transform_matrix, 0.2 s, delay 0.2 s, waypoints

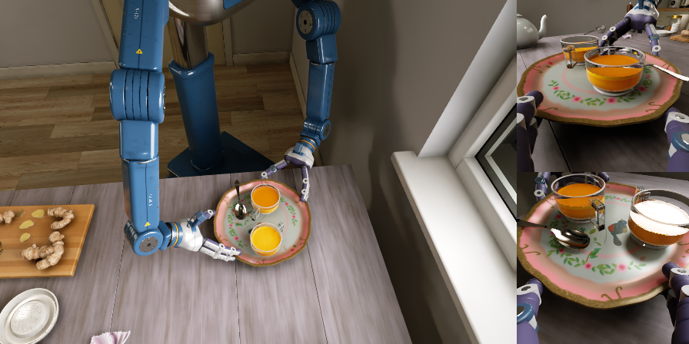R 446 -422 34, 32 71 -62, 92 -39 4, 126, tips 0 -75 146, 12 74 147, -12 74 147. L 481 -195 31, 13 -94 -30, -99 -12 -6, 126, tips 0 76 145, 12 -74 147, -12 -76 146. Camera 801 -699 880, -39 47 -79, 77 63 0
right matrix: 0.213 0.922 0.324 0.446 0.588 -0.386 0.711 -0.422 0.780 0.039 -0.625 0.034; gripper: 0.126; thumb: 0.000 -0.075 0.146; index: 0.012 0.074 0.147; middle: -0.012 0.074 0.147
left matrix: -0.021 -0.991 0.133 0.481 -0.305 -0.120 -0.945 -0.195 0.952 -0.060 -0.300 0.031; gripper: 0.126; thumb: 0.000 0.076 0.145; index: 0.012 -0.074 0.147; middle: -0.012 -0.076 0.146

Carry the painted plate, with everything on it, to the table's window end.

right matrix: 0.199 0.925 0.324 0.507 0.591 -0.376 0.713 -0.403 0.782 0.050 -0.622 0.097; middle: -0.012 0.071 0.148
left matrix: -0.030 -0.992 0.123 0.538 -0.303 -0.108 -0.947 -0.181 0.952 -0.066 -0.297 0.096; gripper: 0.119; thumb: 0.000 0.073 0.146; middle: -0.012 -0.065 0.150
